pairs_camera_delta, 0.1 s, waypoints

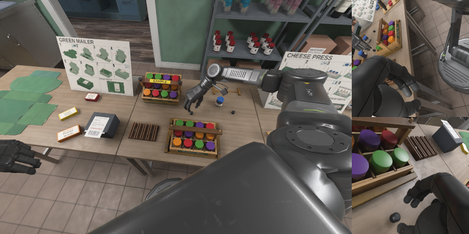R 94 -52 738, -3 57 82, -91 31 -26, 34, tips 15 22 125, 24 71 126, 7 71 125, -10 40 66, -22 39 59. L -440 156 391, 0 56 83, -99 11 -7, 10, tips 15 -34 125, 24 -60 125, 6 -59 125, -10 -40 66, -21 -39 59. Base. Head -27 56. Camera 1460, 0 -56 -83

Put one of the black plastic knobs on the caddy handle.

R: position x=+0 y=+2 z=+1 rotation rx=+0.4 ry=+0.1 rz=+0.4 grip=+1 thumb thumb_x=+0 thumb_y=+0 thumb_z=+0 index index_x=+0 index_y=+0 index_z=+0 middle middle_x=+0 middle_y=+0 middle_z=+0 ring ring_x=+0 ring_y=+0 ring_z=+0 little little_x=+1 little_y=+0 little_z=-2 | L: position x=+0 y=+0 z=+0 rotation rx=-0.1 ry=+0.1 rz=-0.1 grip=-1 thumb thumb_x=+0 thumb_y=-1 thumb_z=+0 middle middle_x=+1 middle_y=+0 middle_z=+0 ring ring_x=+0 ring_y=+0 ring_z=-1 little little_x=+0 little_y=+0 little_z=+0 | base forward=+0 left=+0 turn_left=+0.0 | head pan=+0.4 tilt=-0.7
